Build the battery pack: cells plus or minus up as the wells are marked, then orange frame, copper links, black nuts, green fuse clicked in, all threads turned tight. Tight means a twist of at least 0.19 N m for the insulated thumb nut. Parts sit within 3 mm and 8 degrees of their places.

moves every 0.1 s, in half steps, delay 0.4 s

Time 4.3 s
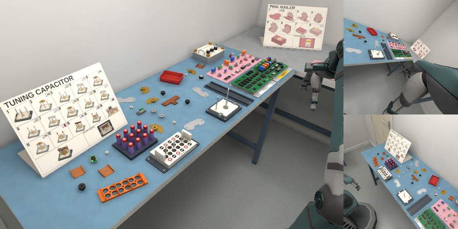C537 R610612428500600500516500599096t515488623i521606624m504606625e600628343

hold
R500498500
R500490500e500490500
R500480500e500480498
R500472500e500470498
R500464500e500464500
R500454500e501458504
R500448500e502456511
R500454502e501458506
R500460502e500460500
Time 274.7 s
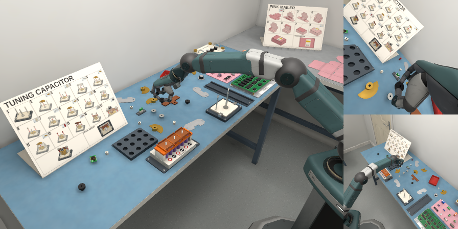C537 R494666494500600500412500547010t517528608i518562609m506545562e598601444

R554502411498490498500
R549504416498490498500
R542504427500490498500
R530502447500492500500
R518500465
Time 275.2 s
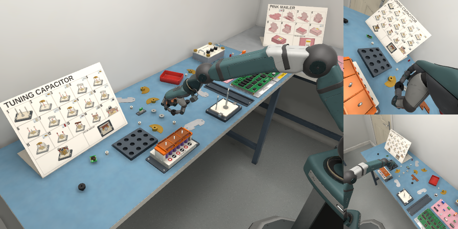C537 R508667473499600500408499540010t517528608i518562609m506545562e610584433

R508500483
R501500494498500498500
hold
hold
R498506500
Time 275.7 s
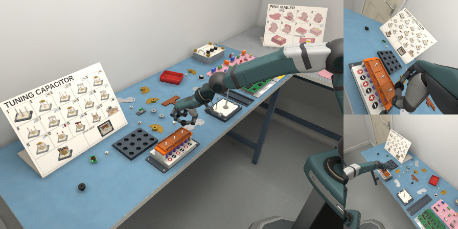C537 R516668458499600500406499534010t517528608i518562609m506545562e620577425

R496514501
R493522503
R493526503
R498522502
R500518500
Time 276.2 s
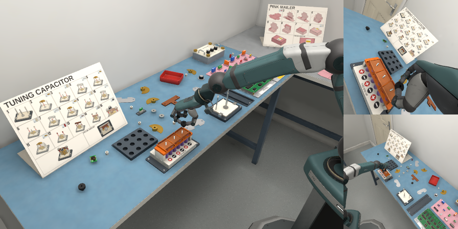C537 R516668458500600500406500534010t517528608i518562609m506545562e619577425

R500512500
R500506500
hold
R500500500
hold
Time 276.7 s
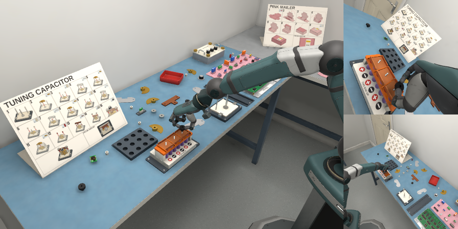C537 R515674458500600500406500534010t517528608i518562609m506545562e616579426

hold
R500504500
R500508500t498507495i503486492
R500510500
R500508500
R500506500
hold
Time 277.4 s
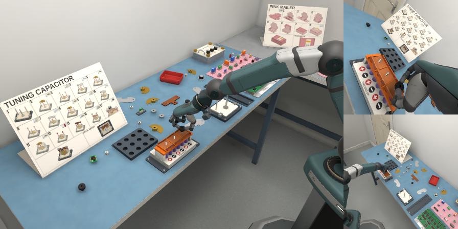C537 R515675458500600500406500534010t517528608i518562609m506545562e616579426

hold
R500500500
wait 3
Rt499504497i501492495
Rt500501499i500498499
Rt500498500i500502500
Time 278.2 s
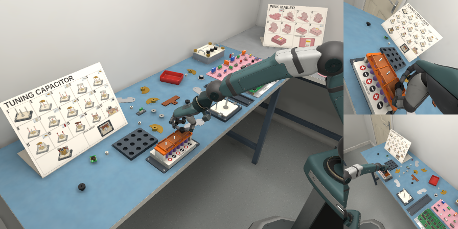C537 R515676458500600500406500534010t515528608i518562609m506545562e615579427

Rt500496500i500504500
Rt500495501i500504500
Rt500497500
Rt501501499i500503499m500499504
Ri499502499m500498507
Rt501503499i499501499m500498508
R502502500m500500506
R501504494500498500500t501501500m500501505
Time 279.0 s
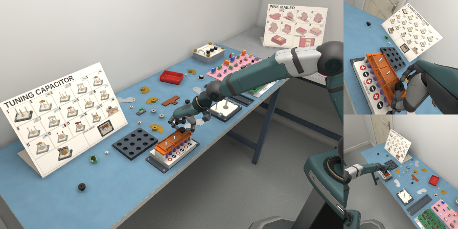C537 R515676458500600500406500534017t515524608i518566609m506545563e615579427

R496502483500496500500
R495500474500496500500
R507500479500496500500
R518500500500500500500
R522498531500508500500
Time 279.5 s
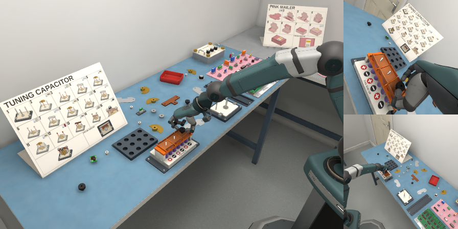C537 R515677457500600500406500533014t517527607i517567608m506543573e615579427

R514500550500510500500
R493502543i500495499
R472500515
R467500472500494500500i500499500
R481500453500490500500
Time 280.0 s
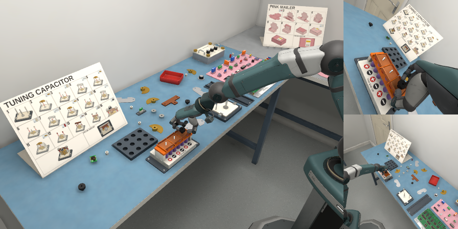C537 R518677458500600500406500534016t517527607i517571609m506544574e617578426

R506500460t505504499
R527502489500500500500t503504498
R533498528500508502500t501501499
R516498548500510500500
R493502543i500496498
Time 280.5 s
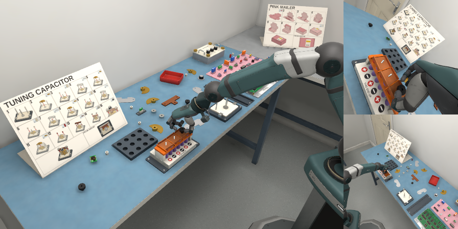C537 R513677455500600500405500531015t516525607i517567608m506544574e614580427

R472500515500500500500i500496498
R467500472500494500500i500499499
R482500451500490502500
R504502460i500500501
R525502489500500500500t503503499
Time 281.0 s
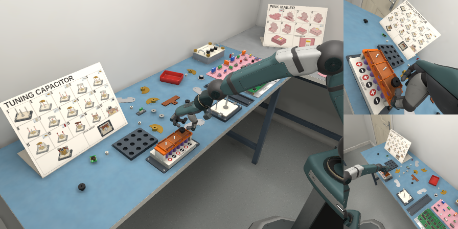C537 R516677462500600500407500536014t518527606i517567608m506544574e616579428

R535500528500508500500t501501500
R518498549500510500500t499500500
R493502541t499500500i500496498
R473500513500500500500i500496498
R467500472500494500500i500499499
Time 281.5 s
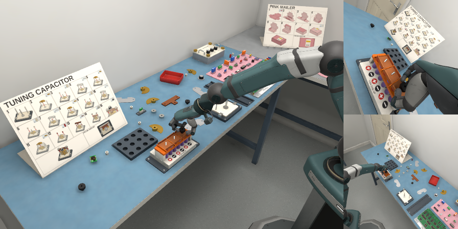C537 R517677455500600500405500532014t518527606i517569609m506544574e616579425

R481500453500490500500
R504502460t505503499
R525504489500500500500t504503498
R535500528500508500500t501501499
R518498549500510500500
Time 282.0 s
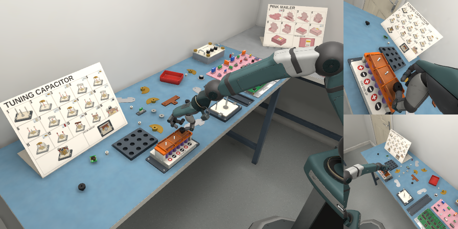C537 R514677458500600500406500533016t514524608i517566607m506544574e614580427

R493502541
R473500513500500500500i500496499
R467500472500494500500i500499500
R481500453500490502500t501500500
R504502460t504502499i500501500
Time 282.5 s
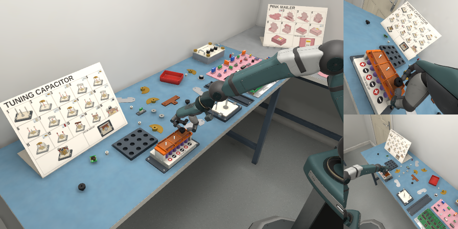C537 R518677461500600500407500536013t518528606i517568608m506544574e617578427

R525502489500500500500
R533498529500508500500
R518498549500510500500
R493502541i500495499
R473500513500500500500
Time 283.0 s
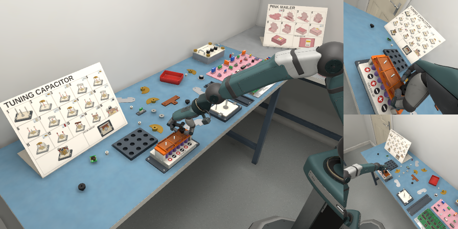C537 R515677454500600500405500531014t517526606i517567607m506544574e615579426

R467500472500494500500i500499500
R481500453500490500500
R504502460
R527502489500500500500t502503499
R535498528500508500500t500501500
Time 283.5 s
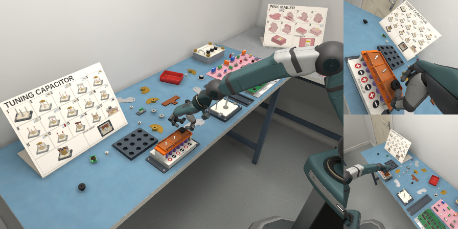C537 R515677461500600500406500535016t515524607i517567608m506544574e615580428

R518498549500510500500
R493504541
R473502513500500500500i500496499
R467500472500494500500i500499500
R481500453500490500500
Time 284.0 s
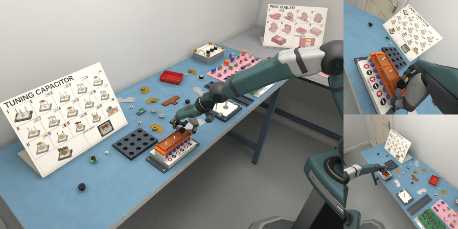C537 R518677458500600500406500534015t518527606i517571609m506544574e617578426

R504502460
R525502489500500500500t503503498
R534498530500508502500t501501499
R518498549500510500500
R493502541t499499500
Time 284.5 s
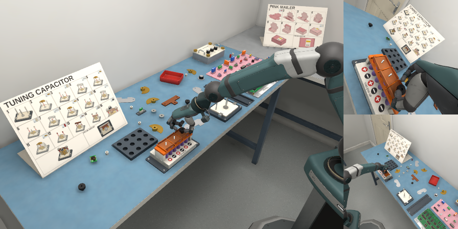C537 R514677455500600500405500531014t516526607i517567608m506544574e614580426

R477500524500502500500i500496498
R482500508i500499499
hold
Rt501501500
hold
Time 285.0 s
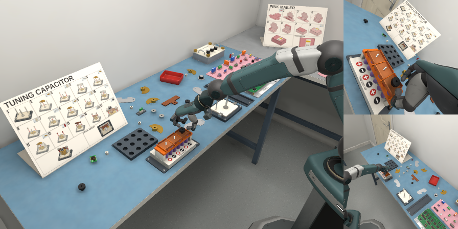C537 R516677462500600500407500536013t517527606i517567608m506544574e616579428

R494500491500498500500t501501500
R485500464500492500500t501501500
R487500448500490500500
R505500456t507502499
R523502487500500500500t505503498
R533500529500508500500t501501499
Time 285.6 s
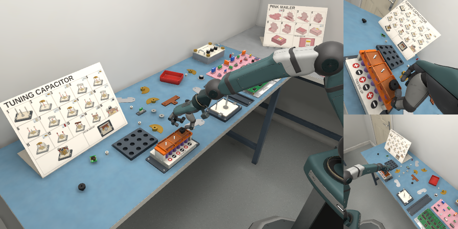C537 R515677462500600500407500535014t515526607i517566607m506544574e614580428

R518500549500510500500t499500500
R495504544i500496499
R474502515i500497500
R469500475500494500500
R482500451500490500500
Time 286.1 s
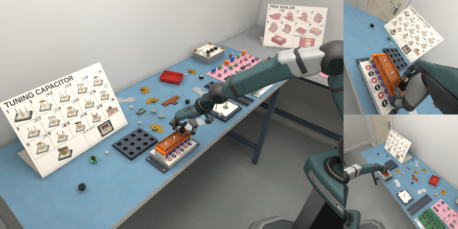C537 R517677455500600500405500532014t519527606i517569608m506544574e617578426

R505500458
R525502489500500500500t503503499
R534500530500508500500t501501500
R518498549500510500500
R493502541t499500500
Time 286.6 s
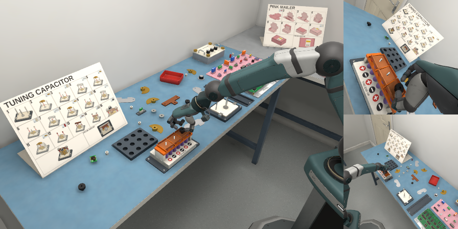C537 R514677457500600500405500532015t516525607i517567608m506544574e614580426

R473500513500500500500
R467500472500494500500
R482500451500490500500
R506502460t504503499
R527504489500500500500t504504499
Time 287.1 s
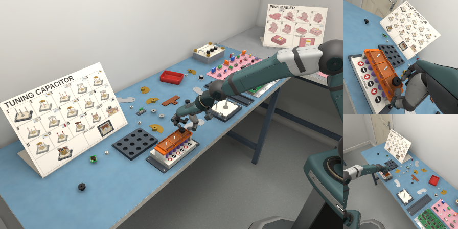C537 R517677462500600500407500536013t518527607i517567608m506544574e616579428

R533498528500508502500t501501500
R519498547500510500500
R493502541
R472500515500500500500
R467500472500494500500
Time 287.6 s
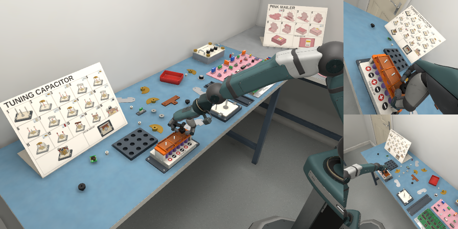C537 R516677455500600500405500532013t517527607i517567608m506544574e616579426

R484500452500490500500
R506502460t504503498
R525502489500500502500
R533498529500508502500
R518498549500510500500t499500500
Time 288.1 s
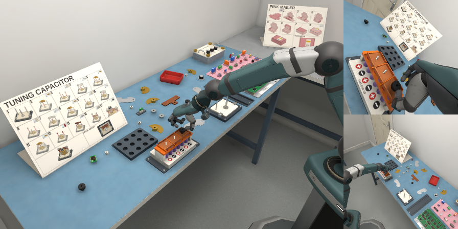C537 R514677460501600500406501534016t514525608i517567608m506544574e614580427

R493502541t499500500
R473502513
R467500472500494500500
R483500453500490500500
R506500460t505503499
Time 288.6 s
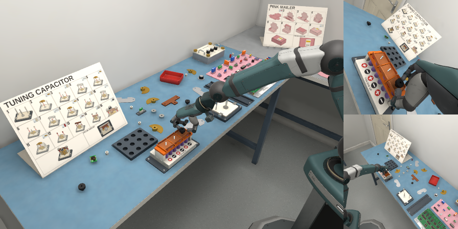C537 R518677460500600500406500535014t518527606i517569609m506544574e617578427

R525502489500500500500t504503499
R533500528500506500500t501501500
R518500549500510500500
R495502542
R475500513500500500500
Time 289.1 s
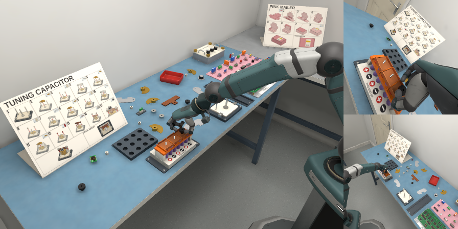C537 R514677455500600500405500531014t516526606i517567608m506544574e615579426

R467500472500494500500
R481500453500490500500
R504502460
R525504489500500500500t503502499
R534498530500508500500t501500500
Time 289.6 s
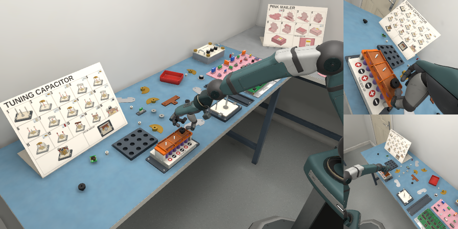C537 R515677462500600500406500535013t517527607i517567608m506544574e615580428

R518498549500510500500
R493502541
R473502513500500500500
R467500472500494500500
R483500453500490500500
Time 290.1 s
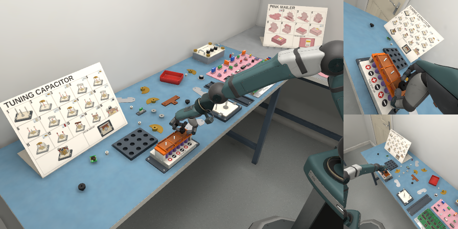C537 R517677457500600500406500533015t518527606i517571609m506544574e617578426

R506500460t503502498
R525502489500500500500t502502498
R533498528500508502500t500501500
R518498549500510500500
R495502542
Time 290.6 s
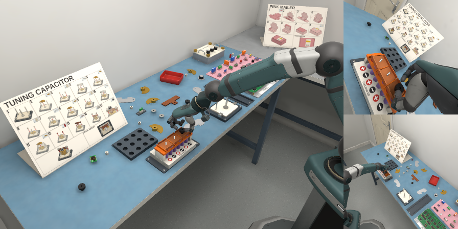C537 R514677457500600500405500532015t516525608i517567608m506544574e614580426

R473502513500500500500
R467500472500494500500
R481500453500492500500
R502502462500494502500t503502498
R516504481t503502498
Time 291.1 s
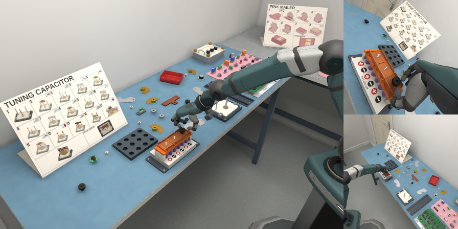C537 R517677462500600500407500536013t517527607i517567608m506544574e616579428

R518498494t501501499
hold
hold
hold
R510500529500506500500
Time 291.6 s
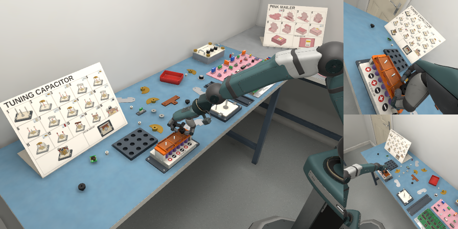C537 R515677454500600500405500531014t517527606i517567608m506544574e616579425

R517500553500510500500
R506502548t499499500i500498499
R487500522
R473500482500496500500
R478500452500490500500
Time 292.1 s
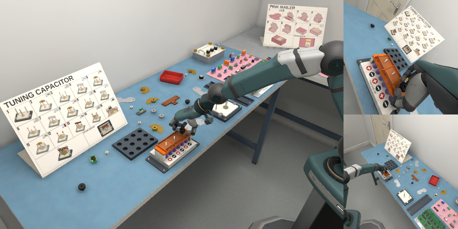C537 R516677456500600500406500533014t518527606i517568608m506544574e616578426

R495500458t502501500
R514502481t502502500
R526500520500504500500t501501500
R522498548500510500500
R505502544i500498499
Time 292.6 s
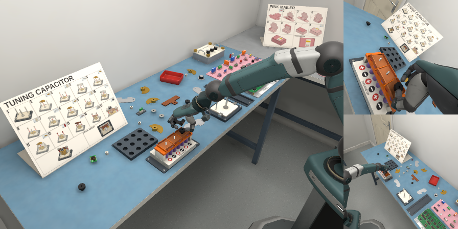C537 R514677457500600500405500532015t516526607i517567608m506544574e614580427

R486502519
R473500482500496500500
R477500454500490500500
R495500458
R514502481
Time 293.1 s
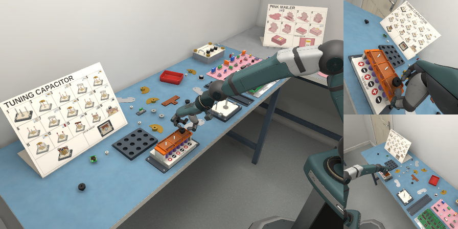C537 R518677461500600500407500536013t517527606i517567608m506544574e616579427

R527500518500504500500
R522498541500508500500
R501500515500502500500
R483500476500494500500i500497499
R485500483500496500500i500498500
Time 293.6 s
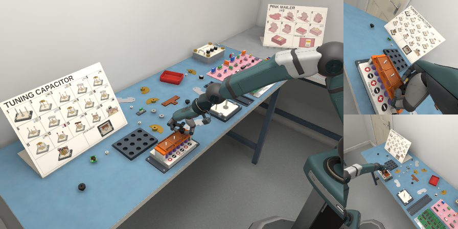C537 R515677455500600500405500531014t517527606i517567608m506544574e616579426

R500500510500502500500
R504500517
R501500506500502500500i500501500
R500500500
hold
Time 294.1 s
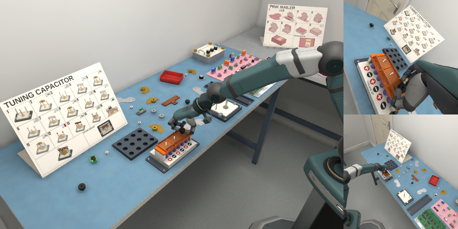C537 R515677456500600501405500532013t517527606i517567607m506544574e615579426

hold
hold
Rt500505500i500495500
hold
Ri501495500
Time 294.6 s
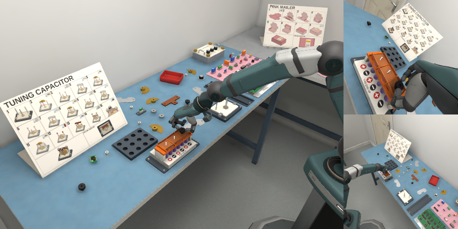C537 R516677458500600500406500533013t517527606i517567608m506544574e616579427

Rt500500499i500499499
Rt500502498i501497498m500500499
Rm500500497
Rt500503499i500496499
Ri500496499m500500497
Rm500500498
hold
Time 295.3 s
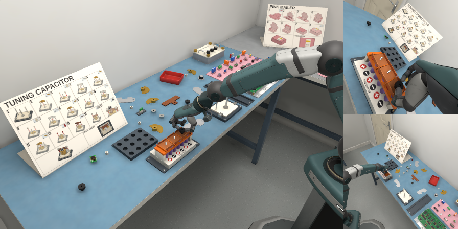C537 R516677458500600500406500533010t517529606i518565608m507544573e616579427

Rm500500499
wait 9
Rt501505498i501496498m500500501
Rt500498500i500504500m500500503
Rt499497500i501505500
Rt494498500i505504500m500500503
Rt490500500i510499500m500501503
Rt487502500i512496500
Rt491504500i508495500
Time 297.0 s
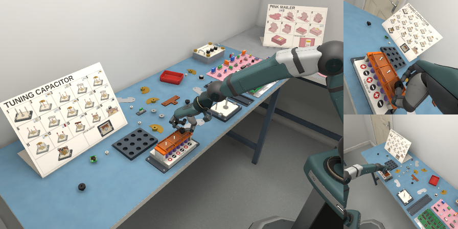C537 R516677458500600500406500533010t517529606i518565607m507544570e616579427

Rt498506499i502493499m500500501
Rt505510498i496490497m500500501
Rt508512497i494489496
Rt508507499i495492497m500500501
Rt508507498
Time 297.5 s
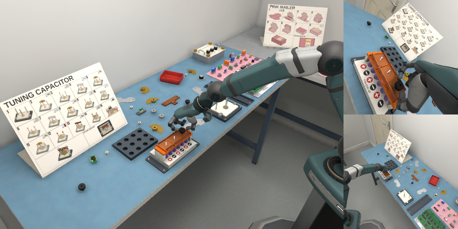C537 R516677458500600500406500533011t504529606i530565608m507545574e616579427

Rt508506497i494492496m500500501
Rt509507496i494493495
Rt510507495i494493495
Rt510507495i494493495
Rt510508495
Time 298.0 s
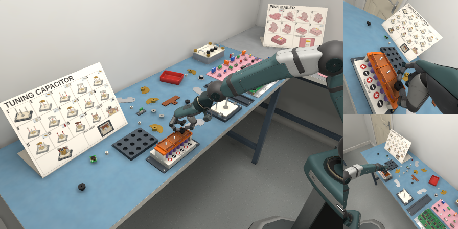C537 R516677458500600500406500533003t507534607i529560608m507544576e616579427

Rt509508495i496491495
Rt508508495
Rt505497499i498501499m500500501
Rt504496499i499504499
Rt502496499i499505500
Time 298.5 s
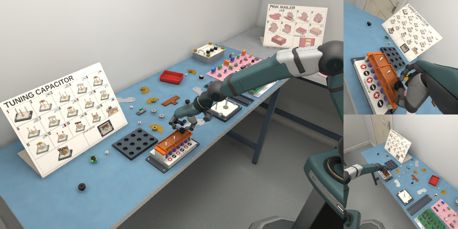C537 R516676458500600500406500533007t512532607i521564608m507544576e616579427

Rt497497500i503504500
Rt491500500i508500500
Rt488502500i512497500
Rt488503500i510495500
Rt495505500i505494500
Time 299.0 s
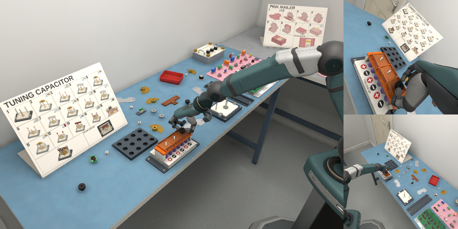C537 R516677458500600500406500533013t517528606i518567607m507544577e616579427

Rt502509499i498491498
Rt507512498i494489497
Rt509509498i494491496
hold
Rt509506497i495493496
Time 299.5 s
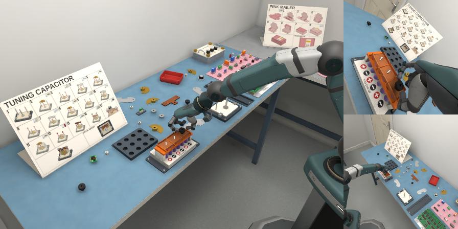C537 R516677458500600500406500533009t504530606i531564608m507544577e616579427

Rt509506496i494493495
Rt511506496i494493495
Rt511507496i494493495
Rt512507495i495492495
Rt511507495i495491495
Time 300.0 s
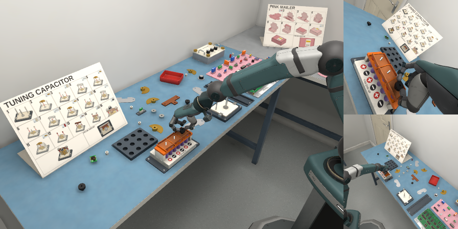C537 R516677458500600500406500533003t506535606i528561608m507544577e616579427

Rt510508495
Rt506497499i497500499
Rt505496499i499502499
Rt505495499i500505499
Rt500497500i502504500
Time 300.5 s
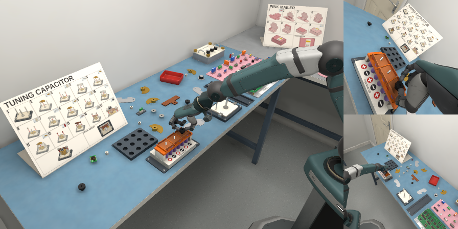C537 R516677458500600500406500533007t511532607i520565609m507544577e616579427

Rt494499500i506502500
Rt488502501i510498500
Rt487503501i511495500
Rt492504500i507494500
Rt500507499i501492499
